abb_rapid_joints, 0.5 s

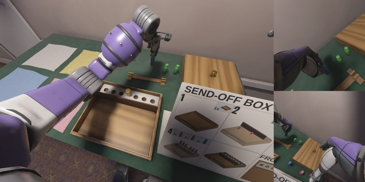R joints 113 55 -42 126 -103 111 -122, 447 -209 1143, 0 0 -100, 100 0 0, 96, tips 15 -12 123, 21 106 124, 4 106 125, -13 107 122. L joints 80 15 -35 87 23 -88 29, 643 87 917, 0 0 -100, -100 8 0, 9, tips 15 -35 125, 25 -60 125, 6 -59 125, -10 -43 56. Torso joints 396. Base. Head 18 55. Camera 166 22 1264, 54 18 -82, 31 -95 0
T_ROB_R: MoveAbsJ [112.9,55.5,-42.0,125.7,-103.4,111.0,-122.0], vmax, fine, tool0;
T_ROB_R: g_MoveTo 96.0;
T_ROB_R: Set_thumb [14.9,-12.0,123.1];
T_ROB_R: Set_index [21.1,105.6,124.2];
T_ROB_R: Set_middle [3.9,106.3,125.3];
T_ROB_R: Set_ring [-12.5,106.7,121.6];
T_ROB_L: MoveAbsJ [80.0,15.2,-35.0,86.8,22.8,-88.2,28.8], vmax, fine, tool0;
T_ROB_L: g_MoveTo 9.5;
T_ROB_L: Set_thumb [15.1,-34.9,124.7];
T_ROB_L: Set_index [24.7,-60.1,125.5];
T_ROB_L: Set_middle [6.2,-58.8,125.1];
T_ROB_L: Set_ring [-9.8,-42.6,55.7];
Set_torso [395.6];
Set_base [0.0,0.0,0.0];
Set_head [18.0,55.1];

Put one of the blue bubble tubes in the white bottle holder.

T_ROB_R: MoveAbsJ [113.1,55.4,-42.0,125.7,-103.3,111.1,-122.0], vmax, fine, tool0;
T_ROB_L: MoveAbsJ [69.3,27.6,-28.6,108.6,28.1,-95.7,31.1], vmax, fine, tool0;
T_ROB_L: g_MoveTo 0.0;
T_ROB_L: Set_thumb [16.8,-47.1,120.8];
T_ROB_L: Set_index [23.1,-52.7,123.0];
T_ROB_L: Set_middle [6.0,-54.4,123.9];
T_ROB_L: Set_ring [-9.8,-42.7,55.6];
Set_base [0.1,0.0,0.0];
